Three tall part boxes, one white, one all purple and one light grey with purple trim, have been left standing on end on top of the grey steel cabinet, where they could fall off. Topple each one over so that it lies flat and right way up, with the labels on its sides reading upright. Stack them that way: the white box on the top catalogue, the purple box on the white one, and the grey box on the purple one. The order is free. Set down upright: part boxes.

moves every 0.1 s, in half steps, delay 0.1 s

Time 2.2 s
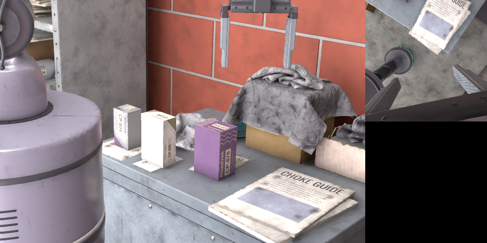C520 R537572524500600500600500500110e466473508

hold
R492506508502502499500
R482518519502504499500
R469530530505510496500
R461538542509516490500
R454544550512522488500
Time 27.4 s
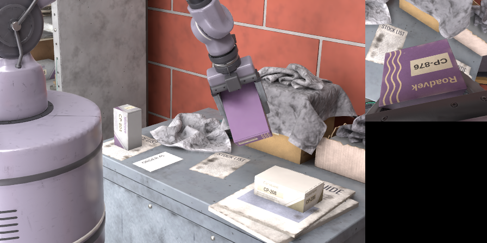C520 R544622588537591520593463497089e479499543

R519504464471480497500
R520504465470480495500
R520508465468480496500
R521510467469480498500
R522510471471480497500
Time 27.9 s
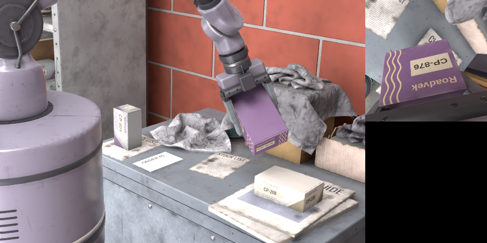C520 R550624578537593501590464526089e481503544

R523512473468480496500
R525512477468480496500
R526514478468482496500
R528516479468482496500
R529518481468482496500
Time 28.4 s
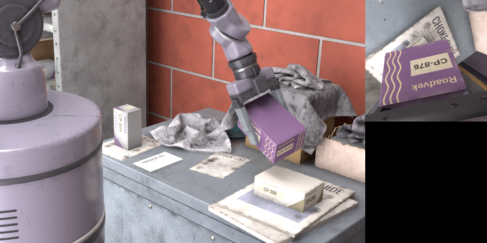C520 R558627571541589481582474552089e484512548

R528518484468482496500
R527518487468482496500
R525520487467484494500
R523522488467484494500
R521522489470486495500
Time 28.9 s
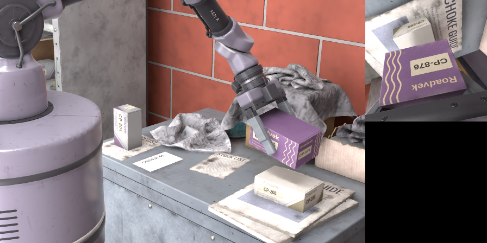C520 R565632566548579462571491570089e486527553

R518524490474490496500
R511526495483494496500
R506528498490496498500
R502518499
hold
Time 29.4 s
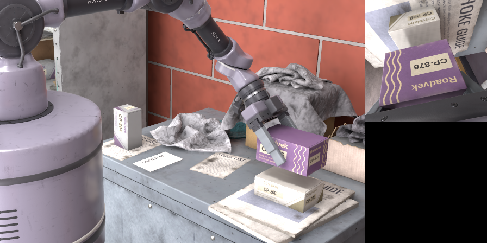C520 R568639565551572453567500574089e487539555

hold
R499520503
R501540502
R501544502
R500536500
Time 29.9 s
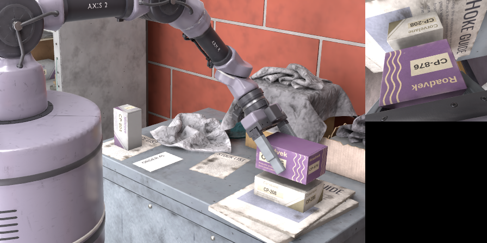C520 R569645565551572453567500574089e487546555

R498524501
R498512501
hold
R500502500
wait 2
R500498500
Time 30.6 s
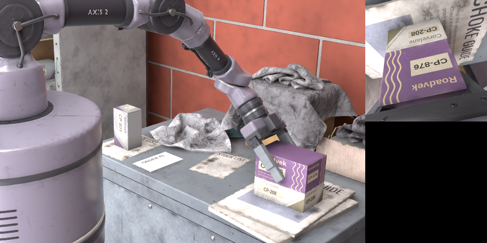C520 R568649565551572453567500574089e487549555

hold
hold
hold
R500500500500500500513
hold
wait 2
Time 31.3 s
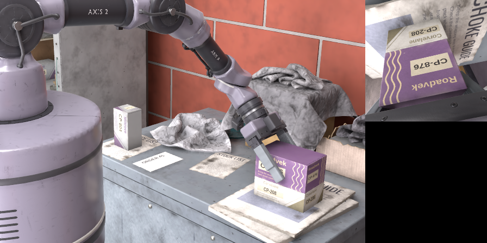C520 R568649565551572453567500574102e487549555

R499494503500500500508
R494478507
R489458509
R484436513
R474426522503500503500
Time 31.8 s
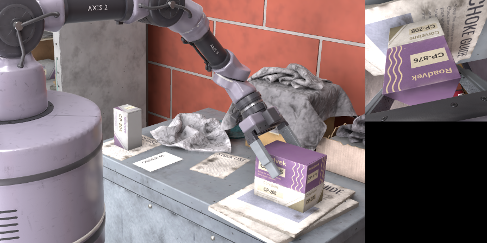C520 R567642566552572454567500574110e486540557

R459428537508500510500
R445438549514502518500
R436452555521502524500
R432464559524502527500
R428472565525502529500
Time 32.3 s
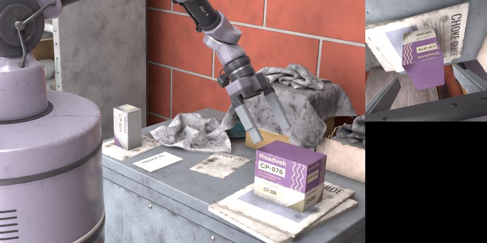C520 R554626578542583464567499574110e480520557

R423476569526502530477
R417484572526502530500
R416490574526502530500
R414498575526500530500
R413504576527500528500
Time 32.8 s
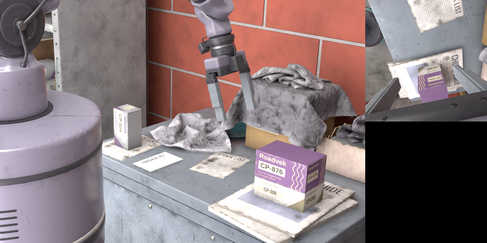C520 R532621597518597484568499573098e474512558

R412512574527502528500
R411516572527502528500
R412518574526500530500
R414520573526500530500
R414522573528502530500
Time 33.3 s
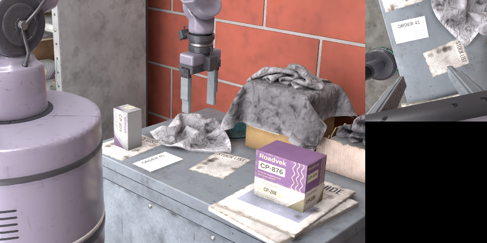C520 R509624617494600506569499572087e471513561

R414524573528502530500
R417524572529500527500
R418526569530500529500
R422526568528502530500
R429524563527502528500
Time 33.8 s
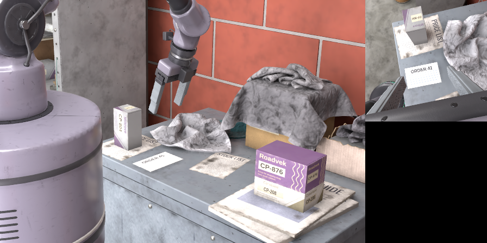C520 R486631636470591529570500572087e470521565

R438522554523502525500
R451518543519502520500
R465514530514500513500
R476510521509500507500
hold
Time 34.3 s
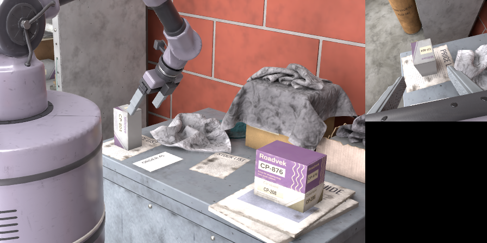C520 R473636647456579543570500571087e469529569

R497502503
hold
hold
R489518511
R477538523
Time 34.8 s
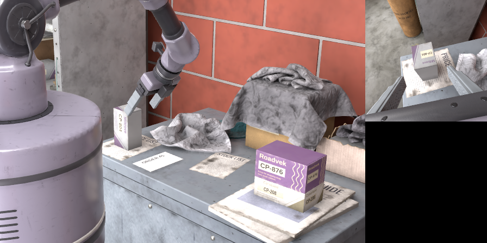C520 R472637649456578544571500571087e469531569

R466558534
R461568540
R461570540
R464564537
R471548530
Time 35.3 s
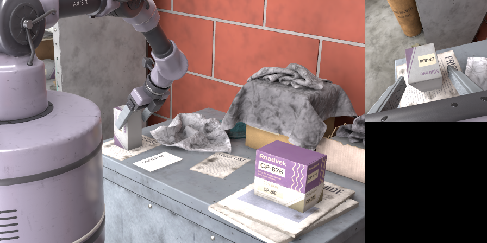C520 R462653658455578543570500571087e463551574

R480532519
R489516511
hold
hold
R502500499500500500464
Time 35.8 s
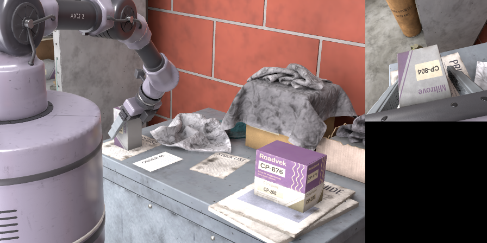C520 R458659662456578544570500571087e461557575

hold
hold
hold
hold
hold
hold
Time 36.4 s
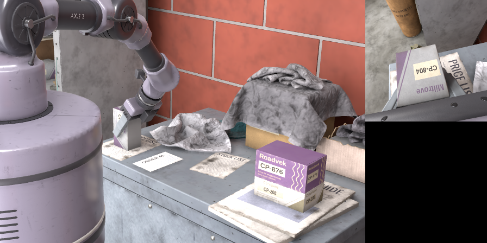C520 R459659661456578544570500571054e461557575

hold
R500478500500500500496
R500450500
R500422500500500500500
R498408501
R497414499
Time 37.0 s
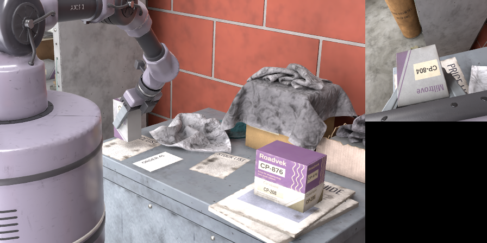C520 R459647662456578545571499570054e461542575

R499432498
R500462500
hold
hold
hold
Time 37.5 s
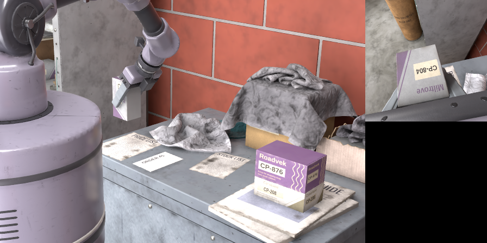C520 R459636662456578544571500571054e461534575

R513486490
R529474477497500497500
R549472462489500489500
R562474452483498481500
R576476444477498477500
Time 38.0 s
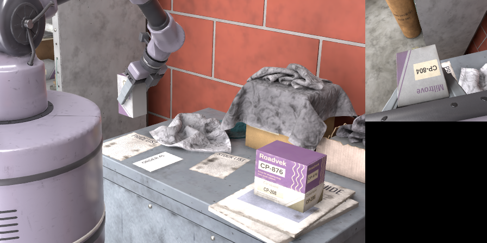C520 R466631656460582541571499571054e463526571

R585478438474498474500
R589482434473500472500
R590484431472500470500
R590484430472498470500
R592486429473500472500
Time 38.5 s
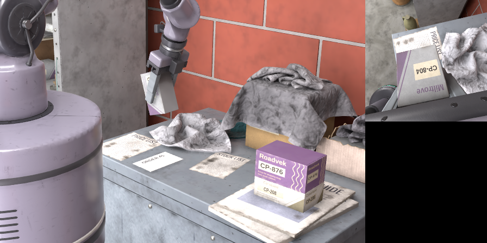C520 R490626638481596521570498572054e466518567

R591486427474500474500
R590488425474500474500
R590488425473500472500
R588488426473498472500
R587490424474498474500
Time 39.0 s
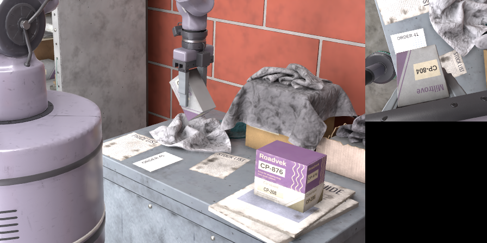C520 R514622618504600498569499572054e470516563

R587490424476500473500
R588490421475500471500
R586492420475500471500
R584494421473500472500
R584496421473498472500
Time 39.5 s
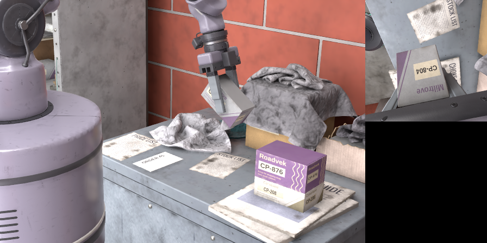C520 R537620597527593476568499573054e475517560

R583498419473498472500
R582498418473500472500
R579500419472500470500
R576502422474498470500
R567502433478498473500
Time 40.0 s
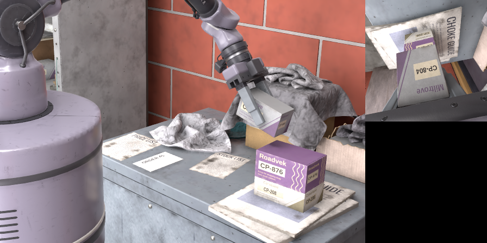C520 R559620575548576456568500574054e481524558

R557500444481498480500
R539502460487500486500
R525502472494500492500
R513502486
R505500496
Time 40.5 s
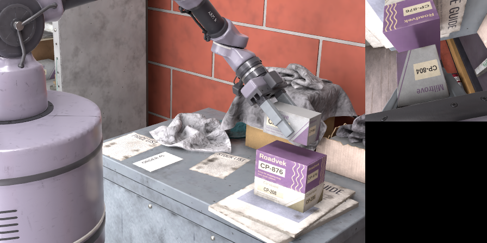C520 R570621563557563448567500574054e485529555

hold
hold
R498520501
R500540500
R500542500
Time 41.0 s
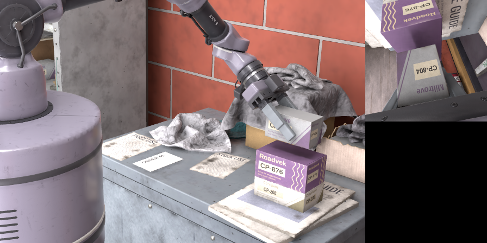C520 R570625563557563448567500574054e485533556

R501534502
R501524502
R498514501
R500506500
R500504500500500500500
